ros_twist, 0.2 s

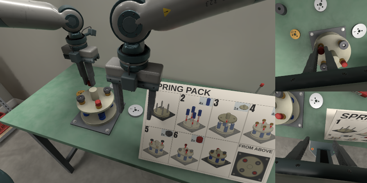R 386 113 207, 0 0 -100, 0 -100 0, 80. L 525 374 160, 0 0 -100, 0 -100 0, 22. Base. Head 17 41. Camera 135 27 524, 72 22 -66, 29 -96 0

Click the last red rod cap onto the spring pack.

right_twist: {linear: {x: 0.000, y: 0.000, z: 0.000}, angular: {x: 0.00, y: 0.00, z: 0.00}}
right_gripper: {position: 0.080}
left_twist: {linear: {x: -0.002, y: 0.001, z: -0.048}, angular: {x: 0.00, y: 0.00, z: 0.00}}
left_gripper: {position: 0.000}
cmd_vel: {linear: {x: 0.000, y: 0.000}, angular: {z: 0.00}}
head: {pan: 0.00, tilt: 0.00}
